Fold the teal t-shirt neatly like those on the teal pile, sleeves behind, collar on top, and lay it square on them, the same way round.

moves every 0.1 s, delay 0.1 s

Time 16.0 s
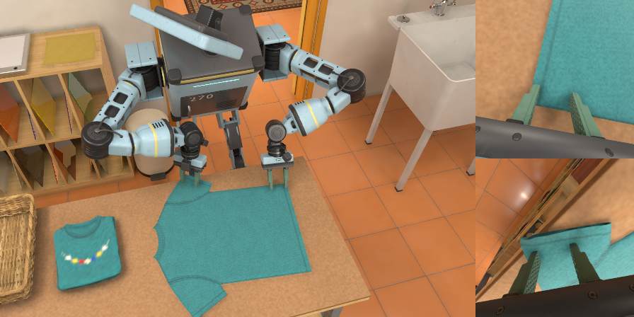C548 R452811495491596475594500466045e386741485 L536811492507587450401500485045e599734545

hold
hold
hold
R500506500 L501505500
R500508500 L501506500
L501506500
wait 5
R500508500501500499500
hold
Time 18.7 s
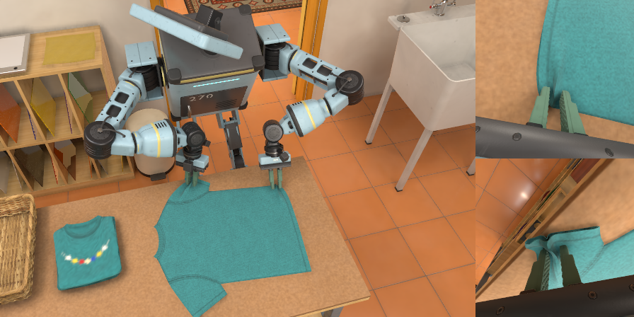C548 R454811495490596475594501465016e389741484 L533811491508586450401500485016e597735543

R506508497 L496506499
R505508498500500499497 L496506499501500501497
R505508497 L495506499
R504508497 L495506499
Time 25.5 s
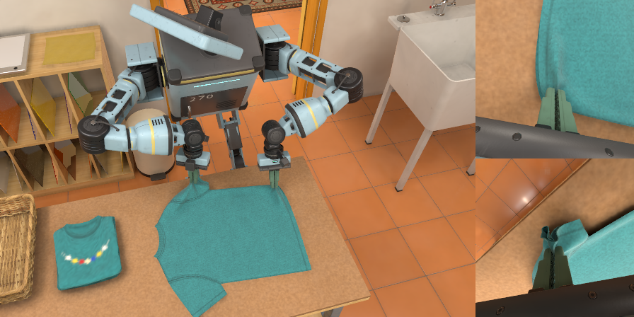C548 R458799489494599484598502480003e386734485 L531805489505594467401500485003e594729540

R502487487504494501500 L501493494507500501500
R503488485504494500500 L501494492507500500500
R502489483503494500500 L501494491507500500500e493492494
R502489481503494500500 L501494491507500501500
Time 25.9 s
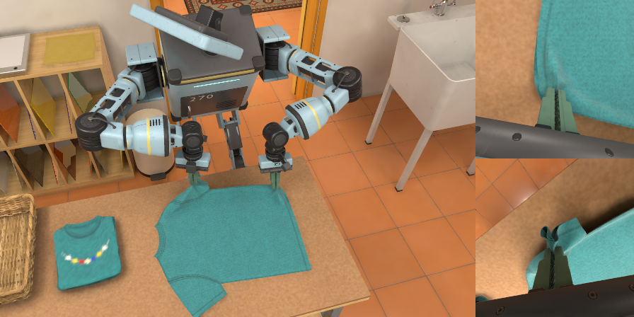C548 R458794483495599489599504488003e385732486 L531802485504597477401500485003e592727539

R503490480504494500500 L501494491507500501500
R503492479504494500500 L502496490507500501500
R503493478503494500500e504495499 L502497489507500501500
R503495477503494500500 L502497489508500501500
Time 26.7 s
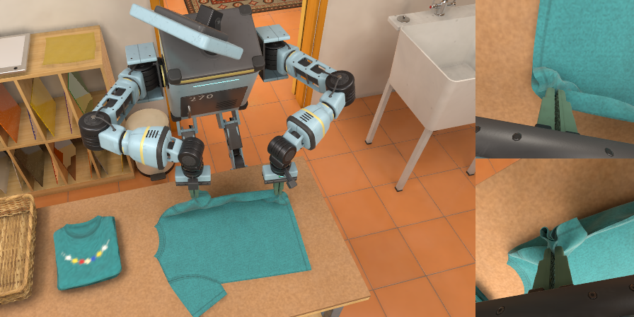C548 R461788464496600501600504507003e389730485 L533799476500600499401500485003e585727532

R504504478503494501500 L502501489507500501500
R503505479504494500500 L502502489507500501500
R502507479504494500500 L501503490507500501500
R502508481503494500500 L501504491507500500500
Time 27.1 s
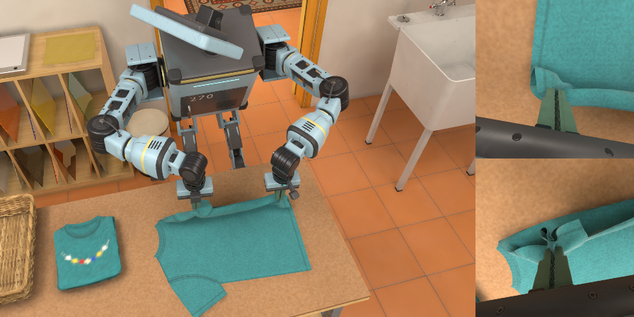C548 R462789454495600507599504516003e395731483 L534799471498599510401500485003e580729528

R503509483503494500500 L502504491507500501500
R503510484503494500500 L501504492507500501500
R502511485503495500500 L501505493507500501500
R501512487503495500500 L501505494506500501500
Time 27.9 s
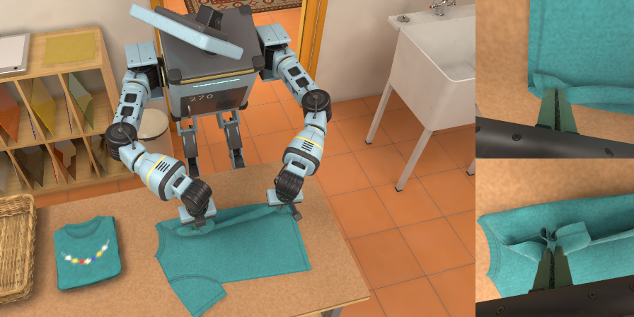C548 R464799442493598516595502533003e408738481 L535803465495595530401500485003e565737520

R500513495503496501500 L500506498505500500500
R500512496502496500500 L500506498505500500500
R500512497502496500500 L500506499505500500500
R500511499502496500500 L500505499504500500500
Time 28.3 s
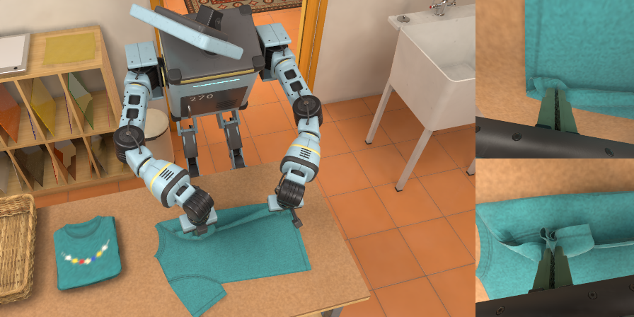C548 R464805440491598520592500539003e413741481 L535806464494592538401500485003e558741517

R500510499502497500500 L501505499504500501500
R500506499501498500500 L500503500
hold
hold
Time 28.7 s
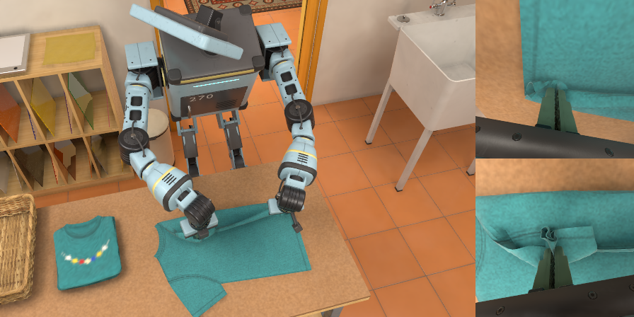C548 R464808439490597522591500542003e416744482 L535808464493591542401500485003e551744516

hold
R499498502501500500500
R497496504502500501500
R496494505503500502500
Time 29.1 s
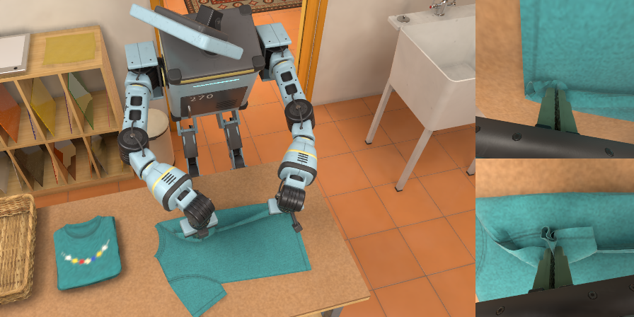C548 R464807440490597523591500542003e415744482 L535808464494591542401500485003e551744516

R496493507504500502500
R496491508505499502500
R495491508505499502500
R495491508505500502500
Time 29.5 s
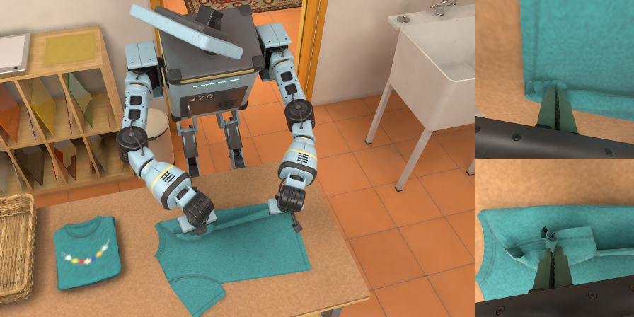C548 R462804443487595529591500542003e415743481 L535808464494591542401500485003e551744516

R495491508505500502500
R496491507505500502500
R496492507504500502500
R496493506503500502500
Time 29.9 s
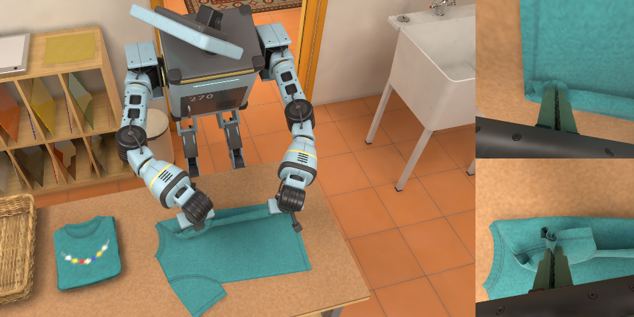C548 R460800446484592536591499542003e415741481 L535808464494591542401500485003e551744516

R497495505503500502500
R498497502
hold
hold
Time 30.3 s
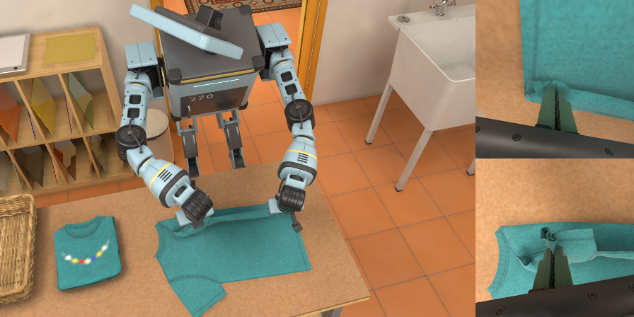C548 R459798448483591539591500542003e414741481 L535808464493591542401500485003e551744516

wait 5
R497500499500500500515 L504500500500500500515
R494500498500500500529 L507500501500500500529
R492500497 L508500501
R492500496500500500523 L508500501500500500528
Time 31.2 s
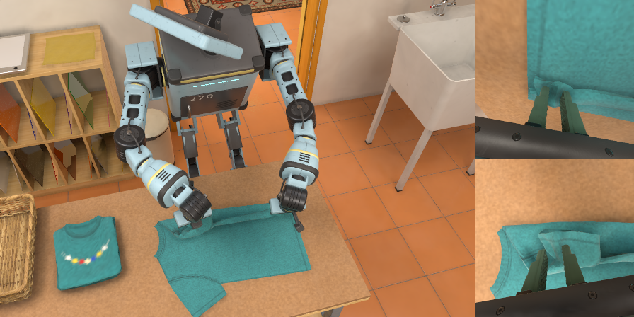C548 R457798447483591539591500542030e413741481 L537808464493591542401500485026e552744516

R493500496 L508500501
R494500497 L507500501
R496500498 L505500501
L502499500
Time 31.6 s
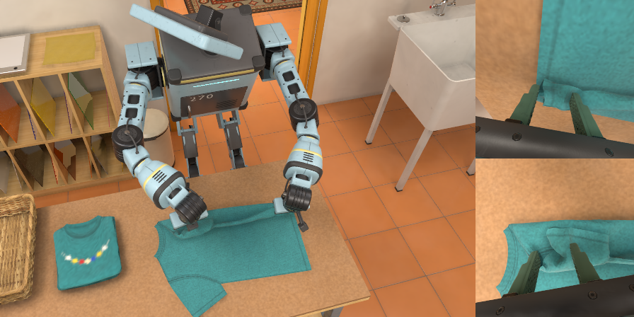C548 R454798446483591539591500542046e412741481 L540808464493591542401500485046e555744517

R501500496497500499500 L500498496497500499500
R501500492495500497500 L500496491494500499500
R501498490493501496500 L501494489492500499500
R502496488491501496500 L501492488491500499500
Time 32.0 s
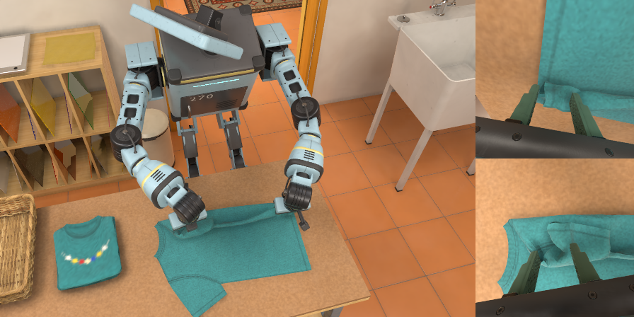C548 R454798444485593534591499542046e411740481 L540806462494593536401500485046e556742517

R503494487490501496500e490490500 L502489489490500498500
R504492486489501495500 L502487491489500498500
R504489486489502495500 L501484493488500499500e523480509
R504485487489502495500 L500481494488500499500e521479509
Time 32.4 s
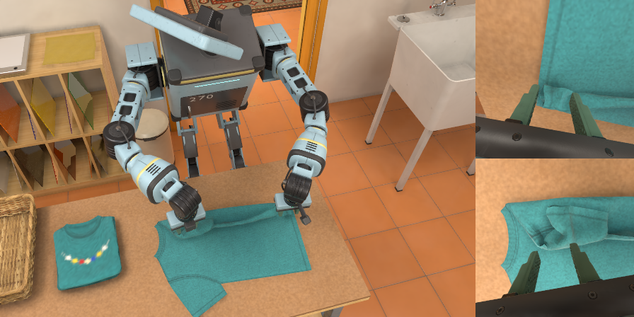C548 R455795438492598519592500540046e406737481 L541801457497598521401500485046e563737519

R503484488490501496500 L501481496489499498500e518482508
R503483489491501496500 L501481496490499499500e516483509
R503484491493502496500 L501482497492500499500
R503486493494501497500 L500485498494501499500
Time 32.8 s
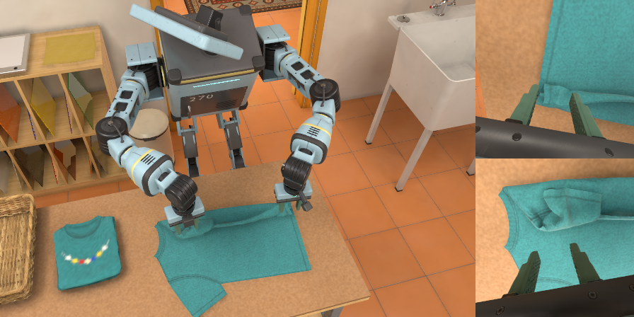C548 R457788433499600505593500538046e401732482 L541793456499600505401500484046e571728523

R502492496 L500492499496500500500
R500498499499500500500
L500500499500500500500
R500500500
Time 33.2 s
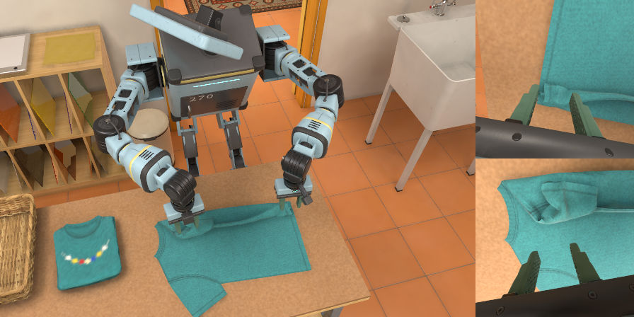C548 R457785431500600500593500538046e400731482 L541790455500600500401500484046e574725525

R500500500500501500500 L500500500500500500497
R501501502500504500500 L499501501500501500497
R501503504500507500497 L497502502500503500500
R501504505500509500500 L496503503500504500500
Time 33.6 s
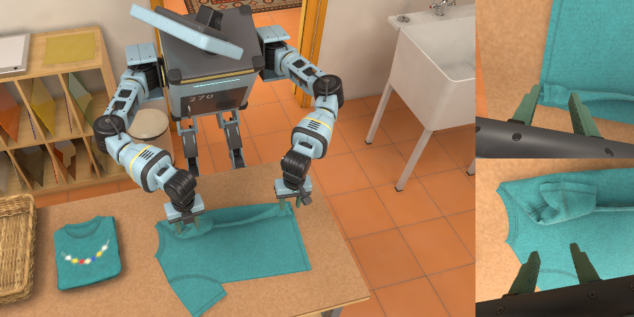C548 R458785432500600500594500533045e400731482 L541790455500600500401500486043e574725525

R501503506500510500497 L495503503500504500496
R501503507500511500500 L495503503500504500500
R501504507500512500500 L494503503500504500500
R501505507501514500500 L494503503500504500500
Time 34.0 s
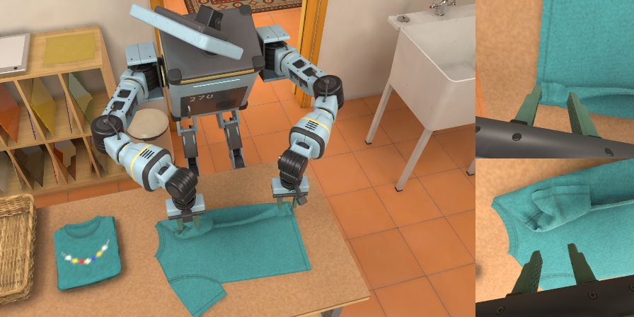C548 R458787434500600500598500518040e398731482 L538791457500600500400500492039e574726525

R501505508501514500494 L494504503500505500494
R502505509500515500500 L493504504500506500500
R502505509500516500497 L492504504500506500497
R502505510500516500500 L492504504500506500500
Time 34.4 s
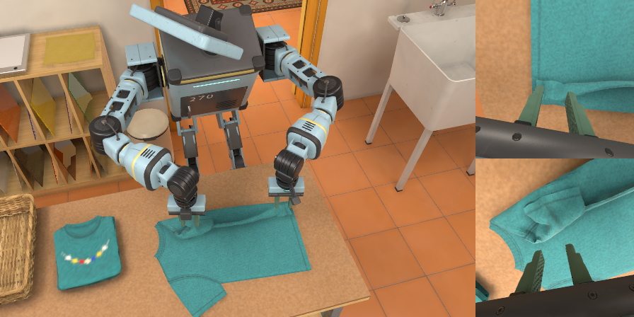C548 R459789438500600500600500495031e396732483 L535793458500600500400500500030e574726525

R502505510500517500496 L493504504500506500496
R502506510500518500500 L492505505500506500500
R502506510501518500497 L492505505500506500497
R502506510501518500500 L492504504500507500500
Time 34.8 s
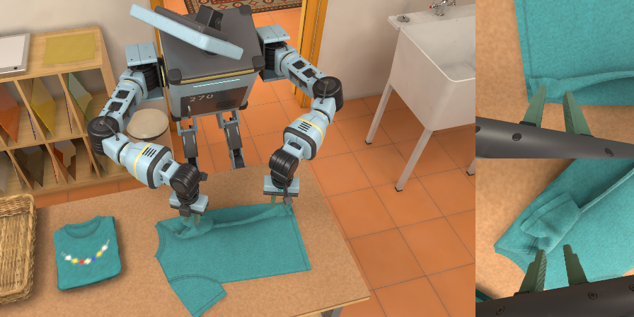C548 R460792442500600500595500469024e395733483 L532795460500600500400500510023e574727525

R502506510500518500496e496500501 L492504504501507500496
R502506511500518500500e496499501 L492505505501506500500
R502506511501519500496e497499501 L491505505500506500496
R502506510501519500500 L491504505500507500500
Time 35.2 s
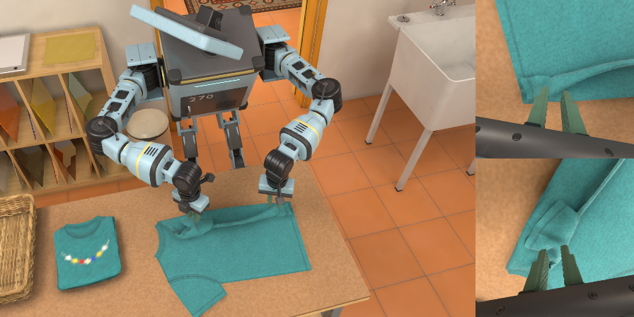C548 R461794447500600500582500443016e393733483 L528797462500600500402500519015e573728524

R502506510500518500497 L492504505500507500497
R502506510500517500500 L492505504500506500500
R502505510500517500497 L492505504500506500497
R501505509500517500500 L492504504500506500500
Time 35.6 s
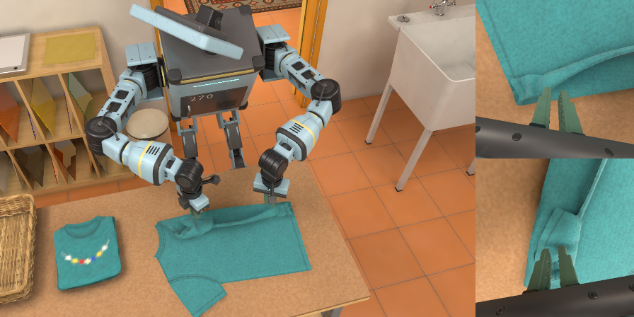C548 R462797451500600500563500423009e392734483 L525799464500600500404500529009e572729524

R501505509500516500500 L493504504500506500500
R502505509501515500500 L493504504500506500500
R502505508501514500500 L494504504500505500500
R502504508500513500500 L494503503500504500500
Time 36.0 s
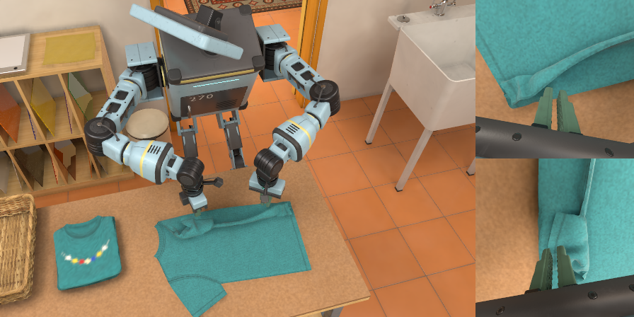C548 R462799455500600500543500410009e391735484 L521801466500600500408500538009e571730523

R502504508500513500491 L494503503500504500491
R501504507500512500500 L495503503500504500500
R501504506500511500500 L495503502500504500500
R501503505500509500500 L495502502500504500500
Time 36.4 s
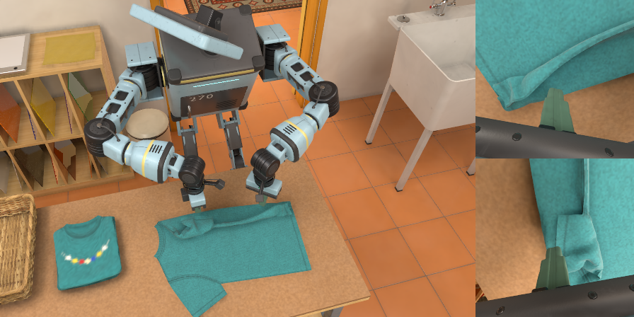C548 R463801459500600500525500403000e391736484 L519802467500600500410500544000e571730523

R501503504500508500500 L496502502500503500500
hold
hold
L500500500
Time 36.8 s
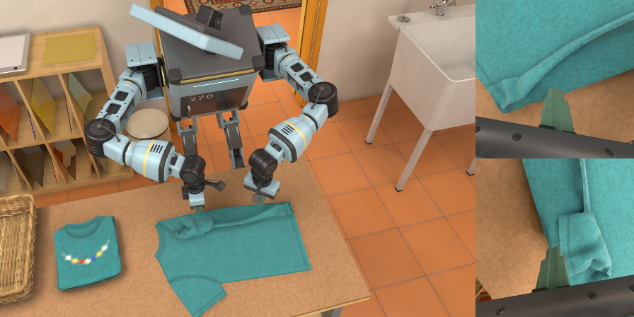C548 R463802460500600500515500401000e391736484 L518803468500600500412500547000e570731522

hold
R500500501 L501500501500501500500
R501502501 L505500502500502500500
R503503501499500500500 L509500502499502500500
R504505502 L512502502499503499500
R504506502498500499500 L514503503500504499500
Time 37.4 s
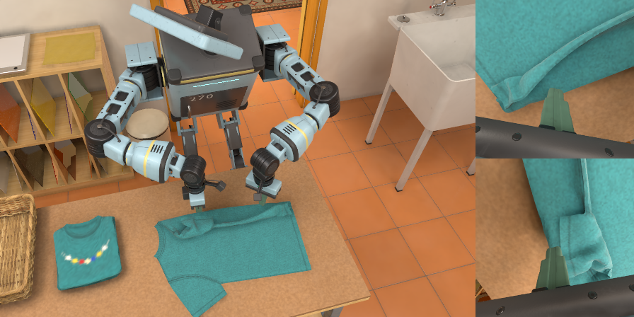C548 R464803460500600499515499401000e391737484 L520803469500600499413501549000e572731523

R503508501497500499500 L513504503500504499500
R502508501 L512505503499505498500
R501508501499500500500e503500499 L508506502499505498500
R500509500 L505507501499504499500e502500501
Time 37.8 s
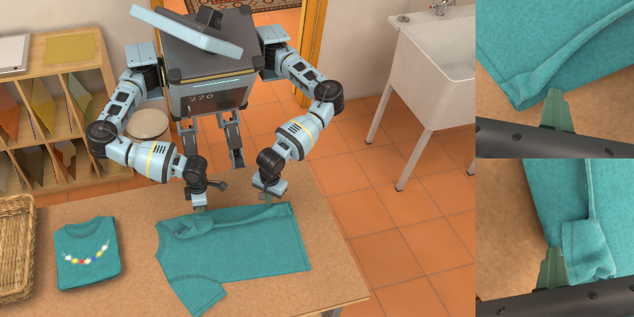C548 R465806461501600496516496401000e392738484 L525805470503600498416503555000e576731525

R500508500 L502509501
R500507500 L501510500
R500507500 L500511500
R500506500 L500510500
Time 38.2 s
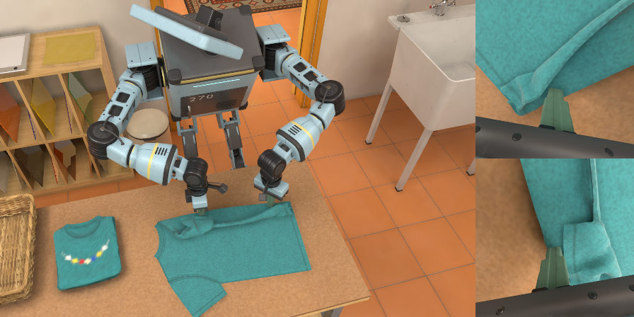C548 R465809461501600496515496401000e392739483 L527808470503600497418504557000e576732526

L500506500
hold
hold
hold
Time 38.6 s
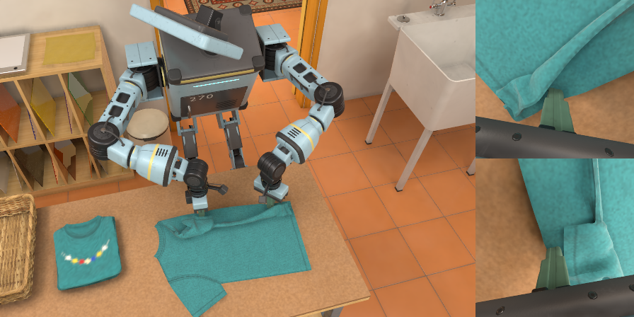C548 R465811461501600496515496401000e392740483 L527811470503600497418504557000e576734525

R500501497500500500510 L502501498500500500510
R500502495500500500520 L503501497500500500516
R501502494 L504501497
R501501493500501500514 L504501497500500500508
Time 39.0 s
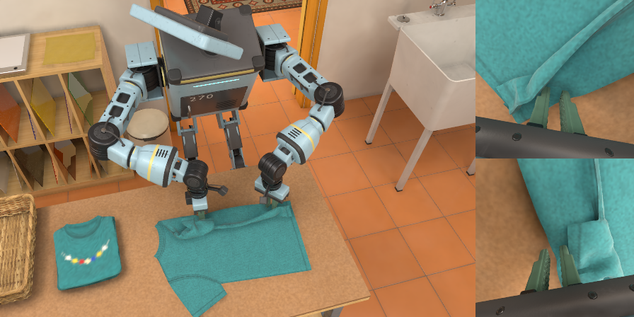C548 R465811460501600496516496401020e393740483 L527811469503600497418504557016e576734525

R501501493 L504501497
R501501493500500500510 L504501498500499500508
R501501493 L504500497
R501501494500500500510 L504500497500499500508
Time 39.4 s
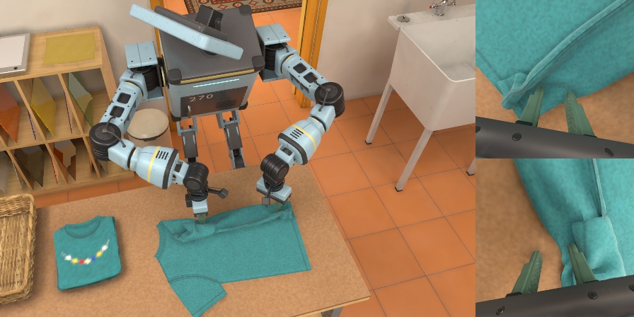C548 R466811457501600496515496401040e394740483 L529811469503600497418504557032e577734526

R501501494 L504501497
R501500494500500500511 L504501497500499500508
R501500494 L504500497500498499500
R501501493500500500510 L504500498500498499508
